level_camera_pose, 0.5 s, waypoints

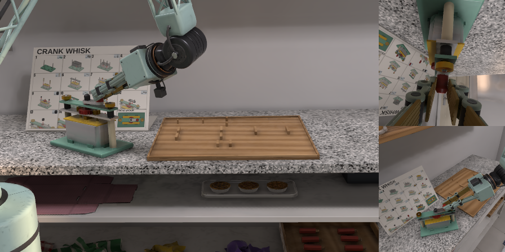R -258 316 1508, -72 43 55, -63 -5 -78, 22. Base. Camera 492, -1 27 96, 100 3 0
R435579627428543555437495422022 B500500500

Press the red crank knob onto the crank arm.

R435580627428542555437495422000
